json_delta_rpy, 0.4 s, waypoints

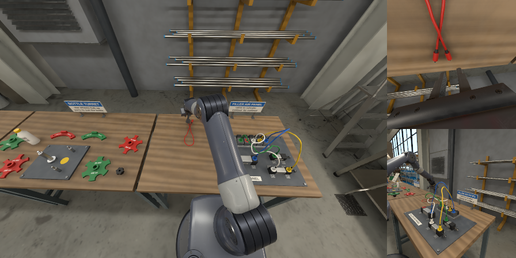R 729 251 82, 48 14 -87, -30 95 -1, 26. Base. Head 4 50. Camera 19 160 767, 64 4 -77, 7 -100 0

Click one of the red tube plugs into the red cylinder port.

{"arm": {"position": {"x": 1.0, "y": 2.8, "z": -68.5}, "rotation": {"roll": 0.5, "pitch": 0.1, "yaw": 0.5}}, "base": {"forward": 0.0, "left": -0.1, "turn_left": 0.0}}
